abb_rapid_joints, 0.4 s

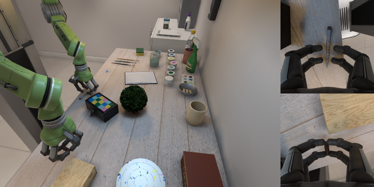R joints 19 -30 37 80 141 110 -124, 329 -298 55, -6 -5 -100, -35 -94 6, 3, tips 19 -12 129, 18 7 129, -18 10 131, -18 -10 130. L joints -42 -42 34 85 27 -92 55, 221 71 10, 0 0 -100, -97 25 0, 24, tips 18 21 131, 18 -19 131, -18 -18 131, -18 18 131. Torso joints 826. Camera 619 -521 533, -13 77 -63, 98 18 2
T_ROB_R: MoveAbsJ [18.7,-29.6,37.2,80.1,141.1,109.6,-123.6], vmax, fine, tool0;
T_ROB_R: g_MoveTo 3.0;
T_ROB_R: Set_thumb [18.6,-12.0,128.8];
T_ROB_R: Set_index [18.4,7.1,129.5];
T_ROB_R: Set_middle [-18.4,10.5,130.9];
T_ROB_R: Set_ring [-18.4,-10.1,129.6];
T_ROB_L: MoveAbsJ [-42.4,-42.2,34.3,84.7,26.9,-91.7,55.5], vmax, fine, tool0;
T_ROB_L: g_MoveTo 24.4;
T_ROB_L: Set_thumb [18.4,21.4,131.1];
T_ROB_L: Set_index [18.4,-19.1,130.8];
T_ROB_L: Set_middle [-18.4,-18.1,130.7];
T_ROB_L: Set_ring [-18.4,18.2,130.7];
Set_torso [825.9];

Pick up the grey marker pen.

T_ROB_R: MoveAbsJ [18.7,-29.7,37.2,80.2,141.1,109.5,-123.6], vmax, fine, tool0;
T_ROB_R: g_MoveTo 0.0;
T_ROB_R: Set_thumb [18.5,-7.2,126.0];
T_ROB_R: Set_index [18.4,0.0,125.5];
T_ROB_R: Set_middle [-18.4,-2.5,121.9];
T_ROB_R: Set_ring [-18.4,-0.3,125.0];
T_ROB_L: MoveAbsJ [-51.0,-39.6,35.6,81.9,27.9,-93.2,64.7], vmax, fine, tool0;
T_ROB_L: g_MoveTo 21.9;
T_ROB_L: Set_thumb [18.4,19.1,131.0];
T_ROB_L: Set_index [18.4,-19.2,130.9];
T_ROB_L: Set_middle [-18.4,-18.2,130.8];
T_ROB_L: Set_ring [-18.4,18.4,130.8];
